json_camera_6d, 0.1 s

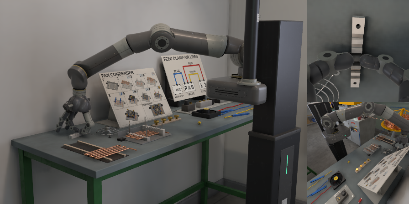R -343 139 1698, -5 97 22, -86 -16 49, 8, tips 0 -19 159, 30 104 172, 0 13 161, -30 103 173. Base. Camera 466, 0 -98 -18
{"arm": {"position": [-0.343, 0.139, 1.698], "rotation": [-0.510, 0.162, -0.845, -0.859, -0.155, 0.488], "gripper": 0.008, "thumb": [0.000, -0.019, 0.159], "index": [0.030, 0.104, 0.172], "middle": [0.000, 0.013, 0.161], "ring": [-0.030, 0.103, 0.173]}, "base": [0.000, 0.000, 0.000]}

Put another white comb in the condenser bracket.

{"arm": {"position": [-0.335, 0.123, 1.693], "rotation": [-0.476, 0.166, -0.864, -0.878, -0.150, 0.455], "gripper": 0.000, "thumb": [0.000, -0.012, 0.155], "index": [0.030, 0.098, 0.175], "middle": [0.000, 0.002, 0.155], "ring": [-0.030, 0.098, 0.175]}, "base": [0.000, 0.000, 0.000]}
